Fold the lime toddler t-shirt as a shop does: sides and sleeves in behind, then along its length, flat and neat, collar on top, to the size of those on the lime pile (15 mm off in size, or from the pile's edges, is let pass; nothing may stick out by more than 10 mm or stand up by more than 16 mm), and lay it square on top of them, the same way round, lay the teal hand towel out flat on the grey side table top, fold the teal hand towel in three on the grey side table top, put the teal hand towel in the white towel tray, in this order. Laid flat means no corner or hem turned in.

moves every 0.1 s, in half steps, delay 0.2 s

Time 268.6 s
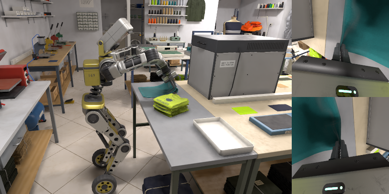C521 R563629632551585511583448519004e512555563 L553629678551585512417552481004e476571723

hold
hold
hold
hold
hold
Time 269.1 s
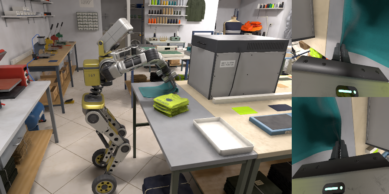C521 R563629632551585512583447519004e512555562 L553629678551585512417553482004e476571724

hold
R500502500 L500504500
R500506500500500497500 L500506500500500497500
R500512500501500494500 L498510501501500494500
R499516498501500494500 L498514501501500494500
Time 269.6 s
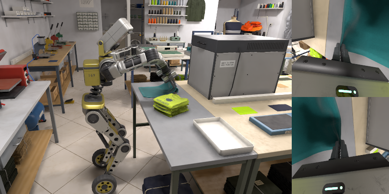C521 R563629632551585512583447519004e512555562 L553630678551585512417553482004e476571724

R499518498502500493500 L497518500501500494500
R496518498502500493500e506516495 L494520499501500492500
R493518498502500493500e506520492 L492520499
R490518498e505518491 L490518498501500494500
R485516497500500497500e503512495 L485514497500500497500
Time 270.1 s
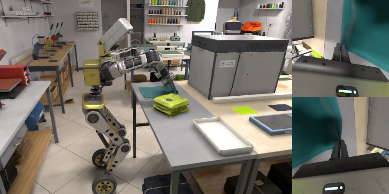C521 R562634631557581513579442518004e513559561 L552634678556582513420558482004e475574725

R478514495 L478514495
R474514493 L473514496
R474512493500500503500 L472512494500500503500
R475510495499500506500 L474512493499500506500e497494503
R475510495498500507500 L475510495498500507500
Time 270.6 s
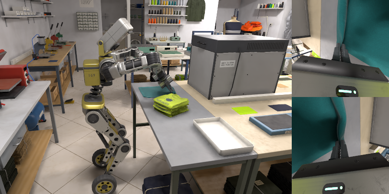C521 R556638630557581513579442518004e514560560 L546638677557581512421558482004e474575727

R474510493498500507500 L475508495499500508500
R475508495498500507500 L475508495499500508500
R476506496499500508500 L477508493498500507500
R479506496498500507500 L481506495498500507500
R486504496498500504500 L485504497499500506500
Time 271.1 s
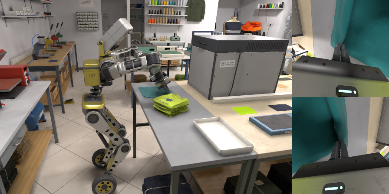C521 R550641628552585512583447519004e513561559 L539640675552585512417553481004e474574727

R490502498498500504500 L490502498498500504500
R496502498
hold
hold
hold
R500502500502500499500 L500502500502500499500
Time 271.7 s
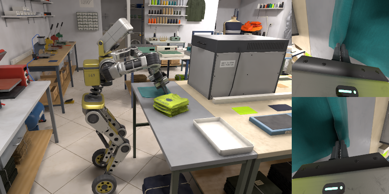C521 R547641628549587511584450520004e513560558 L537641675549587510416550481004e473575728

L503504500
R503504500502500496500 L503506500502500496500
R507506502502500493500 L506506501502500493500
R507506502502502490500 L507506502502500490500
R510506502502502490500 L510506502502500490500
R513506503502500493500 L513504503502500493500
